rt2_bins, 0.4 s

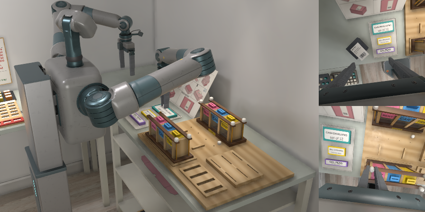R 507 98 186, 0 -1 -100, 1 -100 1, 18. L 455 446 268, 0 0 -100, 0 -100 0, 128. Base. Camera -305 -1423 1040, 41 80 -45, 89 -46 -1

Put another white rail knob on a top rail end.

0 123 135 117 128 128 128 255 128 128 128 128 128 128 0 128 128 128
